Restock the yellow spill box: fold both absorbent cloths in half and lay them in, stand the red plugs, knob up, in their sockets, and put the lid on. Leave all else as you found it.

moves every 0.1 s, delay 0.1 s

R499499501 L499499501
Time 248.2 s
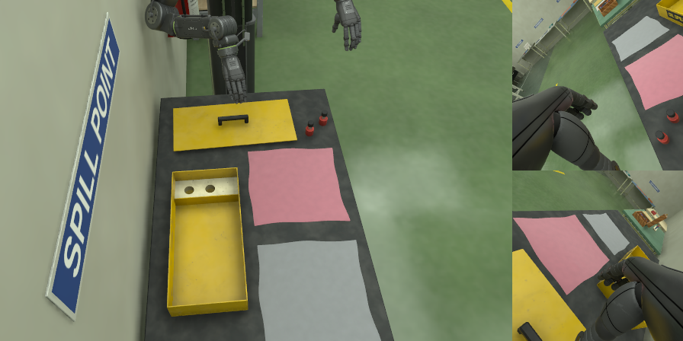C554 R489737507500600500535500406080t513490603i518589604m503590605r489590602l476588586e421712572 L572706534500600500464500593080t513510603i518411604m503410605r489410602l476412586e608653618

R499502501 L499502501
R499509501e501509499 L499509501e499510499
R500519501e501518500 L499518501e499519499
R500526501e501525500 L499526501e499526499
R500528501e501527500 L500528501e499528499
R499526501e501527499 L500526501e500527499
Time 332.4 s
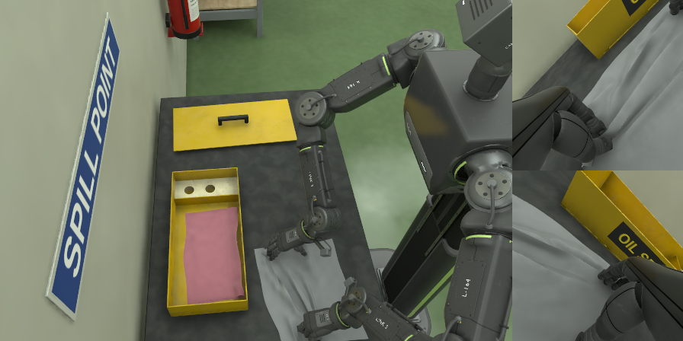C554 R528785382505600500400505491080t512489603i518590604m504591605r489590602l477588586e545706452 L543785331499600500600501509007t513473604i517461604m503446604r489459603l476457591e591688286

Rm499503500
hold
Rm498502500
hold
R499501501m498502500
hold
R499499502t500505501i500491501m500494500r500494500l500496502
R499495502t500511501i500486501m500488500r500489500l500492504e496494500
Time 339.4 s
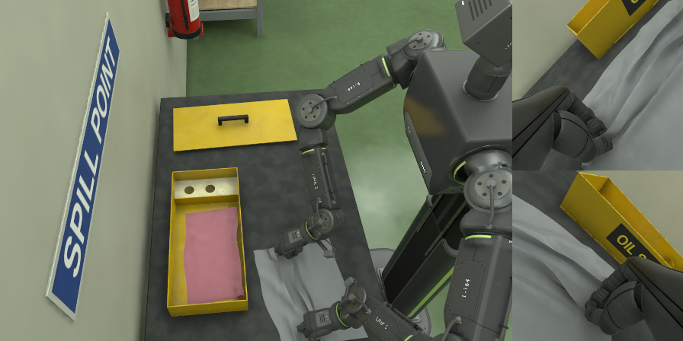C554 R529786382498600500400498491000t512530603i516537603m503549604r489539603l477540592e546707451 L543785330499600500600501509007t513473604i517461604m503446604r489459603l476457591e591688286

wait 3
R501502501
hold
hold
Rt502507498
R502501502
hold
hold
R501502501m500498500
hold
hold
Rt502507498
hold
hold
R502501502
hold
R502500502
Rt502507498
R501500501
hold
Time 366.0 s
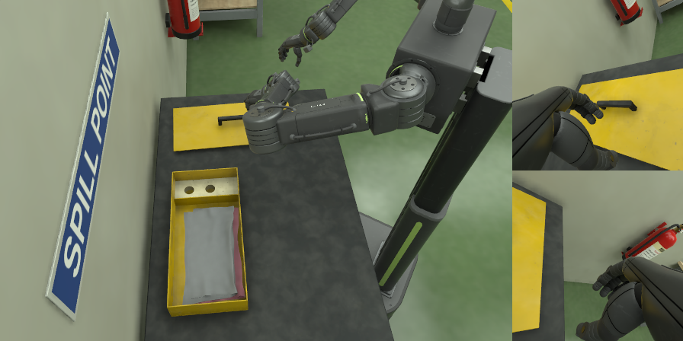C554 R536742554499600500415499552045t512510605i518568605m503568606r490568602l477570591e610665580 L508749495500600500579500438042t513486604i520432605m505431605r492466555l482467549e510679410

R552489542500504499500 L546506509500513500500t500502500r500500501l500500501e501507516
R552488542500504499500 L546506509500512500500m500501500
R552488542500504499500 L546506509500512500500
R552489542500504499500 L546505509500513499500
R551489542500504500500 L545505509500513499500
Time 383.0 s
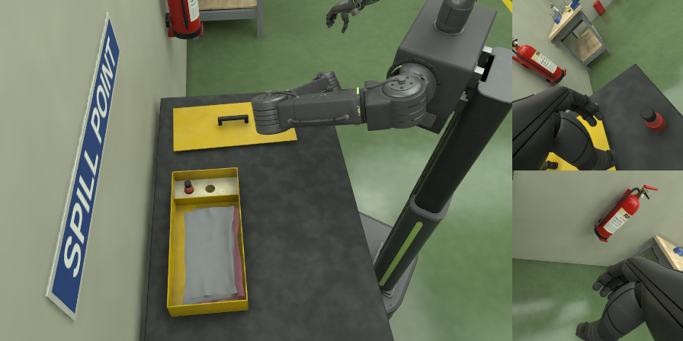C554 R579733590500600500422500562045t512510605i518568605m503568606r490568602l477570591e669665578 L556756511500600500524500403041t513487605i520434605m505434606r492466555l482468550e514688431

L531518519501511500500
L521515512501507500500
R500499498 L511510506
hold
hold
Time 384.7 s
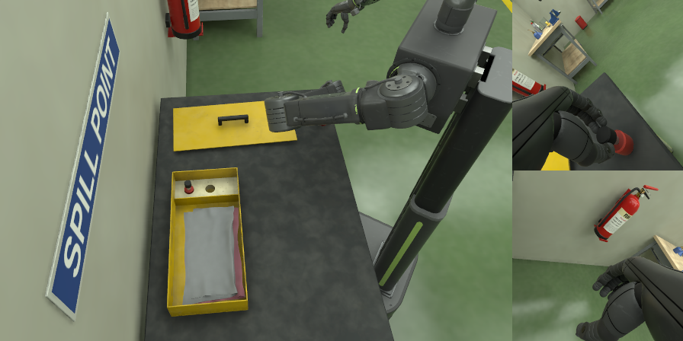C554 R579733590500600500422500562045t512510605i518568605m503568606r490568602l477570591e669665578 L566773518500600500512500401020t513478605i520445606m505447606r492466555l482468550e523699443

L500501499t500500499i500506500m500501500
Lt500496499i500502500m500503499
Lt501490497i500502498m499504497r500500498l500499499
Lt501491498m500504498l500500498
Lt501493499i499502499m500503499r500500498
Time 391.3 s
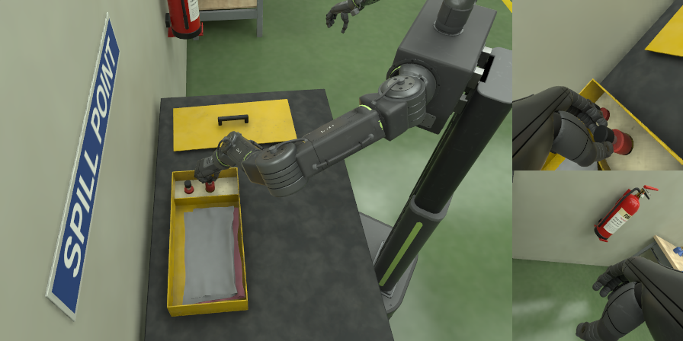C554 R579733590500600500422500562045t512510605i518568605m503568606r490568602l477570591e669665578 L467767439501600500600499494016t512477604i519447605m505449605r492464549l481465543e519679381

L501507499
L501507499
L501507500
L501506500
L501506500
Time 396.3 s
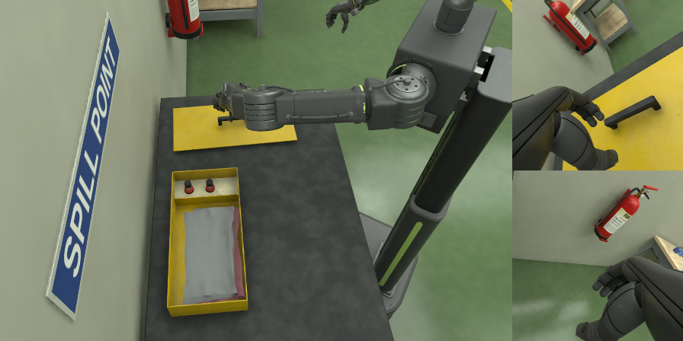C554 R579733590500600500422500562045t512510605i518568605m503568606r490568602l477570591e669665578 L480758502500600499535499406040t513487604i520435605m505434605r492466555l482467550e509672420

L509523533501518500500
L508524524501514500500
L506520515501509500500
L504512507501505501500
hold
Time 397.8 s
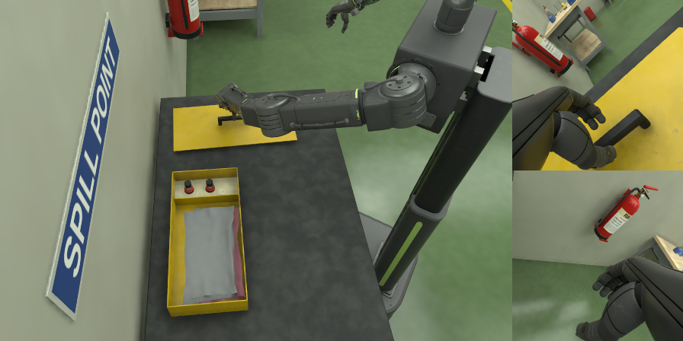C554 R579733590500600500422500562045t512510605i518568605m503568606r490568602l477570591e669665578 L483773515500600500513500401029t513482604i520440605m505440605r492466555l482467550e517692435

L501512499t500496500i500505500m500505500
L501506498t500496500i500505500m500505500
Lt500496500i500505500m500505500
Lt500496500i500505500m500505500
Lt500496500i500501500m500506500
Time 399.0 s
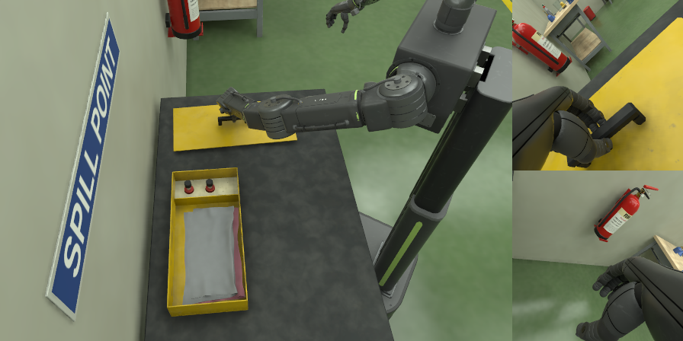C554 R579733590500600500422500562045t512510605i518568605m503568606r490568602l477570591e669665578 L483777515500600500513500401011t513473604i520449605m505449605r492466553l482467548e520697437

L501490497r500500498l500500498
L501482498r500500498l500500498
L501472499500499500500e488476491
L502463498500497500500r500500498l500500498e484467488
L505454495500495500500e481456484
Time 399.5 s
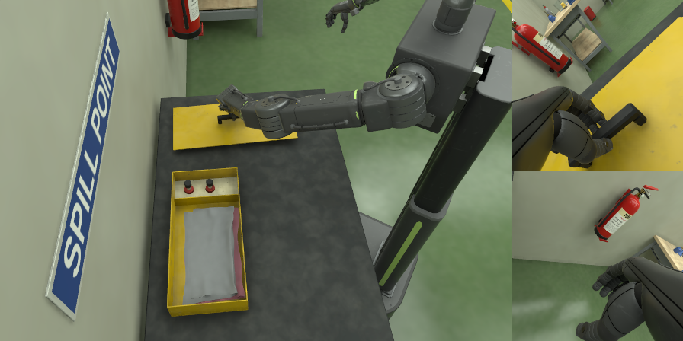C554 R579733590500600500422500562045t512510605i518568605m503568606r490568602l477570591e670665578 L483772515500600500513500401011t513473604i520450606m505450606r492466550l482467545e516690434

L509449489500492500500e480446482
L514451482500489499500r500499499l500499499e483444477
L519458475500486499500e487452474
L521467469500483499500e492466465
L520476465500480499500
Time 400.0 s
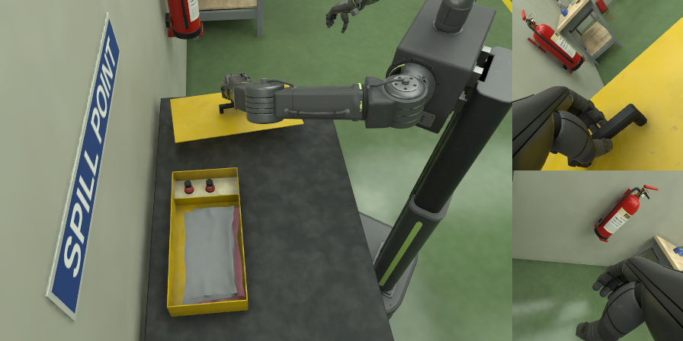C554 R579733590500600500422500562045t512510605i518568605m503568606r490568602l477570591e670665578 L487755510499600500525500403011t513473604i520450606m505450606r492466548l482466544e510672426

L516484462500478499500r499499499l500499499
L510489461500477500500
L505491460501477500500
L502493459501477500500
L499494457500477500500
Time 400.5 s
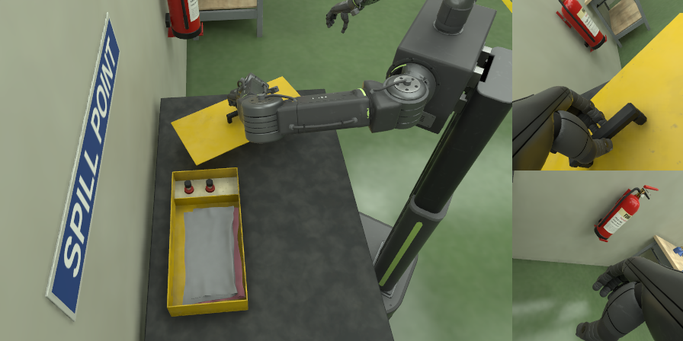C554 R579733590500600500422500562045t512510605i518568605m503568606r490568602l477570591e670665578 L493749493500600500556500417011t513473604i520450606m505450606r491465547l482465543e510671404

L496496455500477500500
L493496453500477500500e508500469
L490497451500477500500
L487498449499476500500
L485498447499476500500
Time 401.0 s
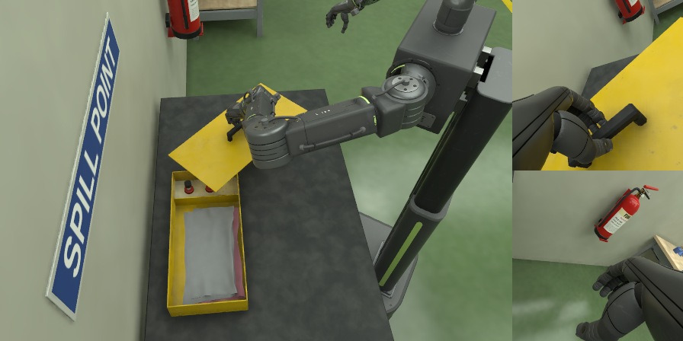C554 R579733590500600500422500562045t512510605i518568605m503568606r490568602l477570591e670665578 L490748474500600501580501440011t513473604i520450606m505450606r491465547l482465543e514672389

L482498444499477500500
L480498442500477500500
L478499439500478500500e517495468
L477499438500479500500e517493471
L476499437499480500500
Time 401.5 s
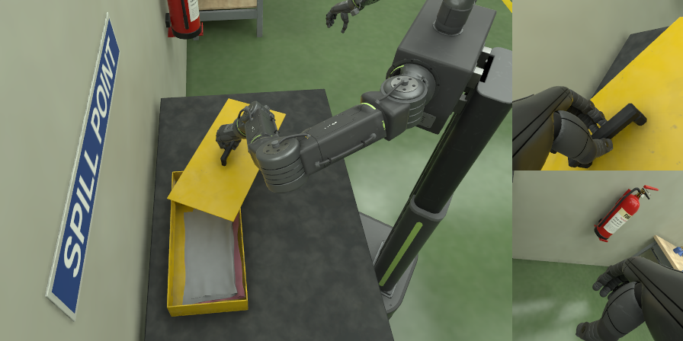C554 R579733590500600500422500562045t512510605i518568605m503568606r490568602l477570591e670665578 L483748453500600501594500467011t513473604i520450606m505450606r491465547l482465543e520672378

L477500436499481500500
L478500436499483500500
L479501435500484500500
L481501436500486500500
L484502438500488501500
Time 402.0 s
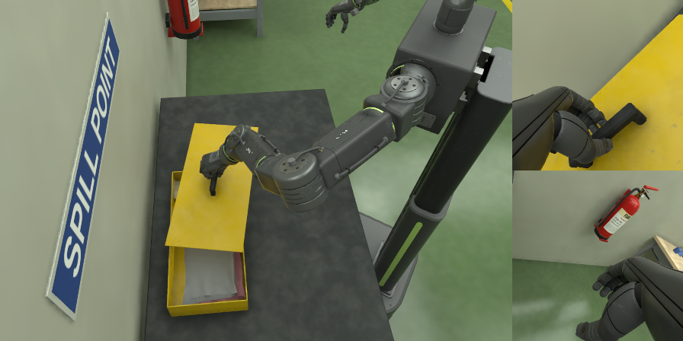C554 R579733590500600500422500562045t512510605i518568605m503568606r490568602l477570591e669665578 L473749427500600500600500493011t513473604i520450606m505450606r491465547l482465543e528669365

L487503442499491501500
L490504447499493501500
L492504454499495500500
L495504461500496500500
L497503470t503479492m500510495r500499499
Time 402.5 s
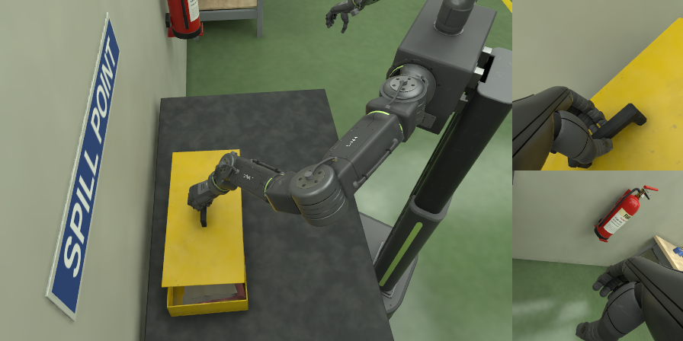C554 R579733590500600500422500562045t512510605i518568605m503568606r490568602l477570591e669665578 L466752401500600500600500507011t513473604i521450606m505450606r491465547l482465543e537668357

L499501479
L500500487499499500500
hold
hold
L501497500
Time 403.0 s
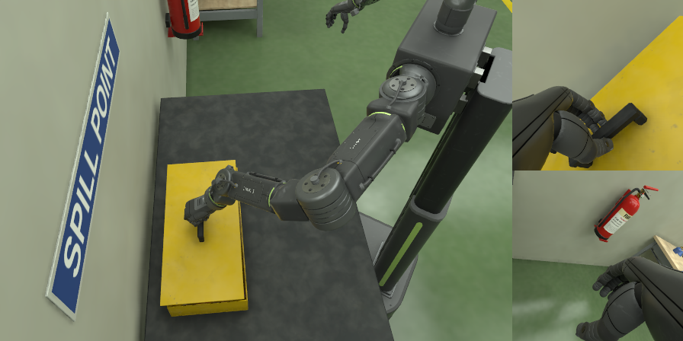C554 R579733590500600500422500562045t512510605i518568605m503568606r490568602l477570591e669665578 L465753394500600500600500509011t514473604i521450606m506450606r491464547l482465543e538668356

hold
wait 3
L502497501
L503496502
hold
hold
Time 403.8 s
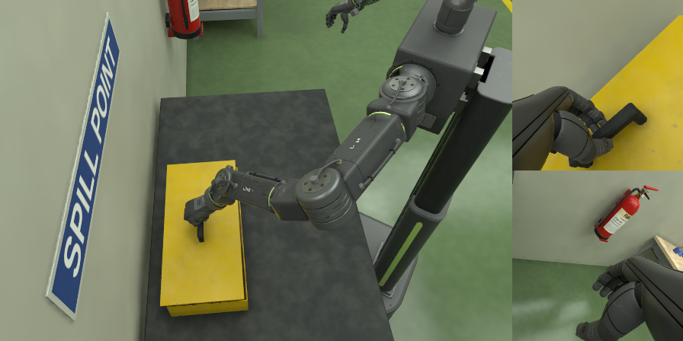C554 R579733590500600500422500562045t512510605i518568605m503568606r490568602l477570591e669665578 L465753394500600500600500509011t514473604i521450606m506450606r491464547l482465543e538668356

hold
hold
L501500500499500503500
L502502501498499506500
L502506502498499507500
L503508502498499507500
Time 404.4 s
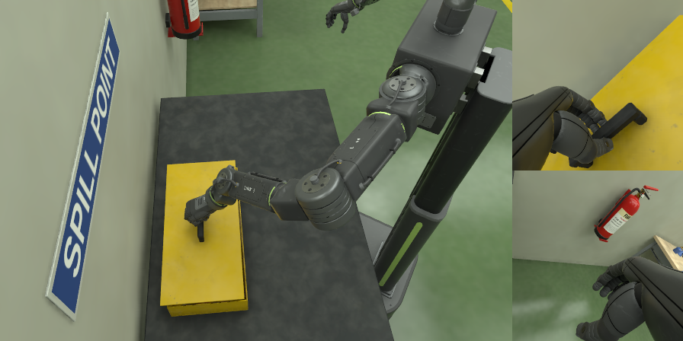C554 R579733590500600500422500562045t512510605i518568605m503568606r490568602l477570591e669665578 L466754394497600498599504510011t514473604i521450606m506450606r491464547l482465543e538669356

L503510502
L503509501
L505506501
L508503501
L510500501
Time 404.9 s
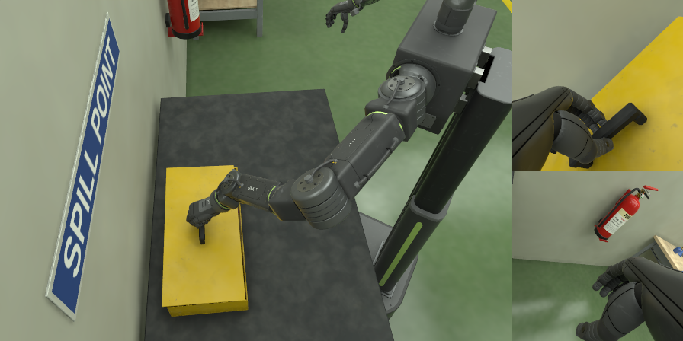C554 R579733590500600500422500562045t512510605i518568605m503568606r490568602l477570591e669665578 L466758395492600497599508510011t514473604i521450606m506450606r491464547l482465543e536670357

L511499501
L509499500
L507500500500500498500
L502502500500501497500
L500504500501501496500
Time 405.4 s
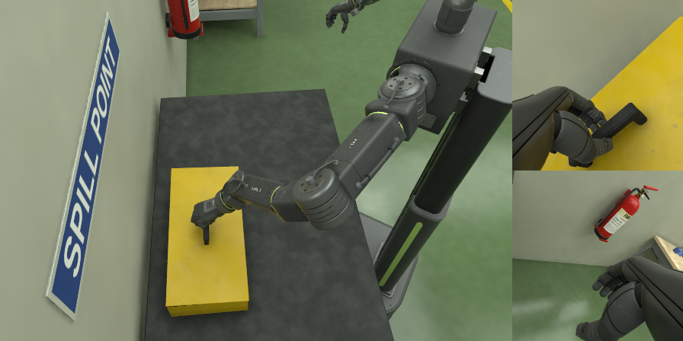C554 R579733590500600500422500562045t512510605i518568605m503568606r490568602l477570591e669665578 L469759395492600497599508511010t514473604i521450606m506449606r491464547l482465543e537670357

L500504500501500496500
L500502500
L501500500500500498500
hold
hold
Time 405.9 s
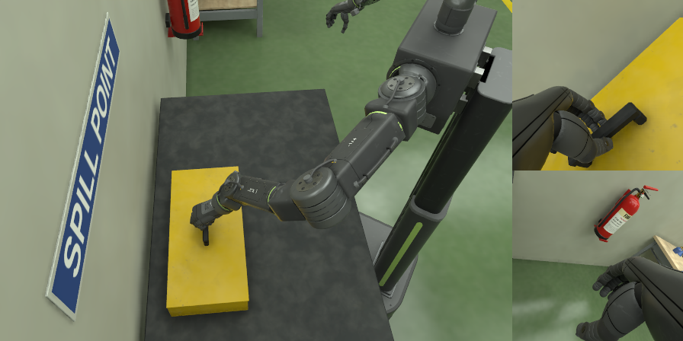C554 R579733590500600500422500562045t512510605i518568605m503568606r490568602l477570591e669665578 L468761395497600498599503510010t514473604i521449606m506449606r491464547l482465543e536670358

hold
hold
L501498500
hold
hold
hold
L501497500
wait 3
Lt503481492i497512495
L502500500t502490497i499506498m499505498
L502502500t499500500i501500500m500499500
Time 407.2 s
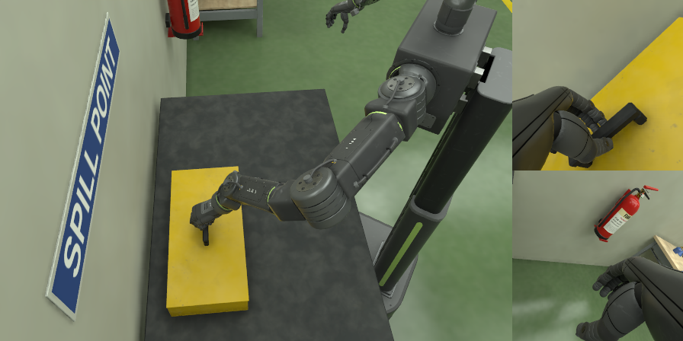C554 R579733590500600500422500562045t512510605i518568605m503568606r490568602l477570591e669665578 L468761395497600498599503510011t514473604i520450606m506449606r491464547l482465543e536670358

Lt500501500i500499500
Lt500501500i500498500m500498500
Lt500502500i500498500m500498500
Lt500503500i500497500m500497500
L501500500t500508500i499491499m500492499r500500501l500501501
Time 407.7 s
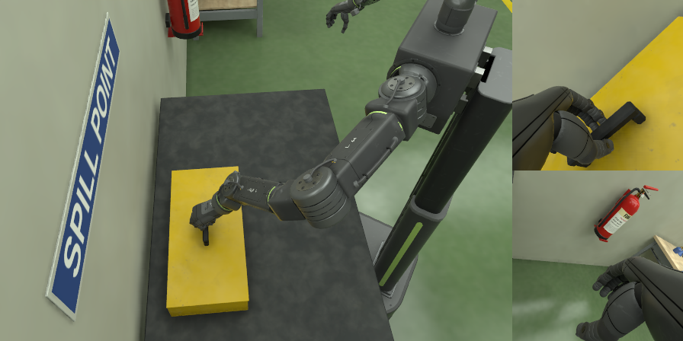C554 R579733590500600500422500562045t512510605i518568605m503568606r490568602l477570591e669665578 L468761395497600498599503510015t514475604i521447606m506446606r491464547l482465543e536670358

Lt499513500i499487499m500488499r500502505l500502505
Lt499515500i499485500m499486500r500501504l500501503
Lt499510500i500490500r500501506l500500502
Lt500505500l501501502
Li500499500r500501504l501501503
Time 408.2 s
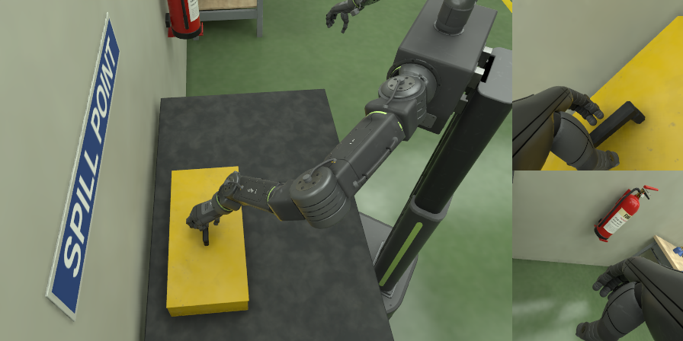C554 R579733590500600500422500562045t512510605i518568605m503568606r490568602l477570591e669665578 L469762395497600498599503510048t512491605i520430605m505430606r491466553l481466546e536671358

hold
hold
Ll500500501
L501498500l500500501
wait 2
L501493499
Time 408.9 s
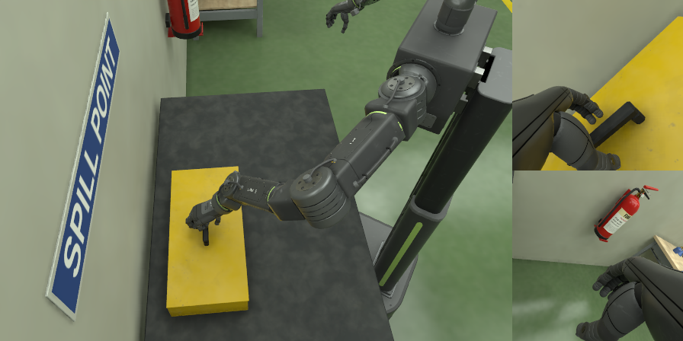C554 R579733590500600500422500562045t512510605i518568605m503568606r490568602l477570591e669665578 L469761395497600498599503510050t513492605i520429606m505430606r491466555l482467550e536670358

L501485499
L507474500
L517464501
L532461502501500499500
L548463504
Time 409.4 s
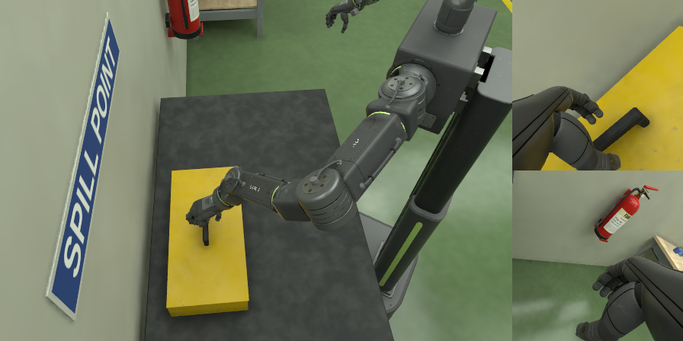C554 R579733590500600500422500562045t512510605i518568605m503568606r490568602l477570591e669665578 L470754395497600498599503510050t513492605i520429606m505430606r491466555l482467550e540668355

L558468504
L561471505502501498500
L554477505
L542483504e529493487
L527489502
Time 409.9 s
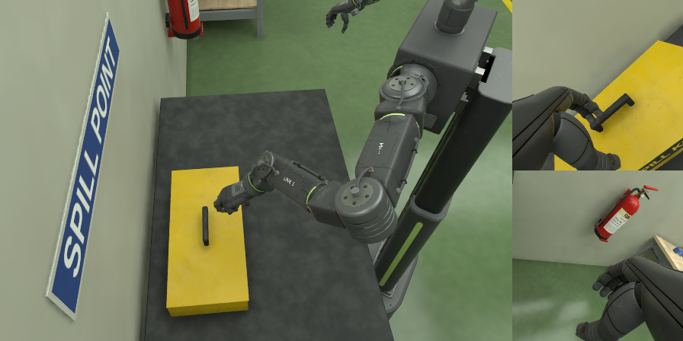C554 R579733590500600500422500562045t512510605i518568605m503568606r490568602l477570591e669665578 L494740397499600500600501509050t513492605i520429606m505430606r491466555l482467550e558661344

L514495501
hold
hold
hold
hold
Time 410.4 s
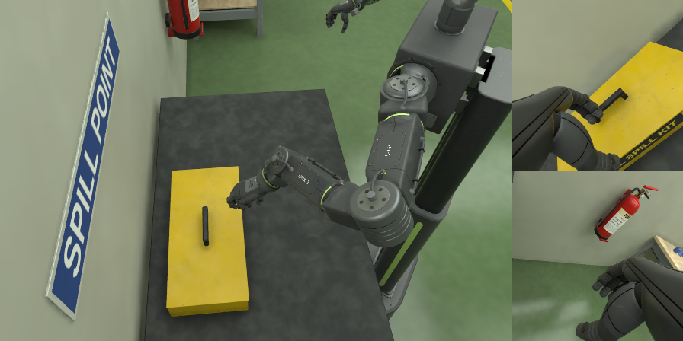C554 R579733590500600500422500562045t512510605i518568605m503568606r490568602l477570591e669665578 L498738398499600500600501509050t513492605i520429606m505430606r491466555l482467550e561661343

hold
hold
L501500499
hold
hold
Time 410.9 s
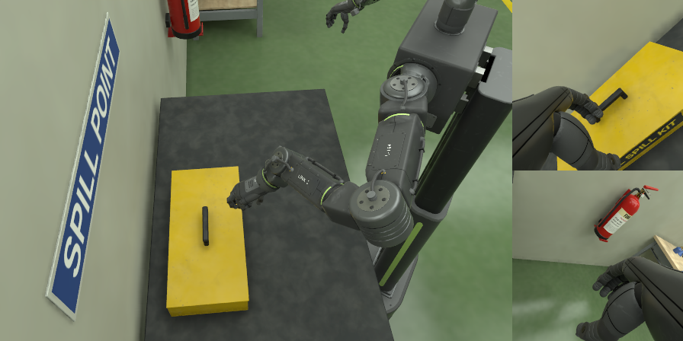C554 R579733590500600500422500562045t512510605i518568605m503568606r490568602l477570591e669665578 L498738398500600500600500509050t513492605i520429606m505430606r491466555l482467550e561661343

hold
hold
hold
hold
hold
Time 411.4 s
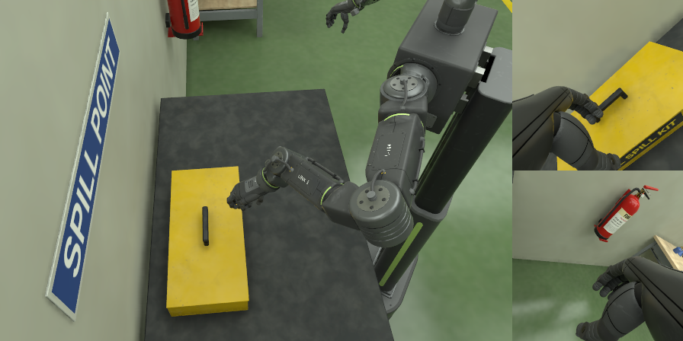C554 R579733590500600500422500562045t512510605i518568605m503568606r490568602l477570591e669665578 L498738398500600500600500509050t513492605i520429606m505430606r491466555l482467550e561661343

done
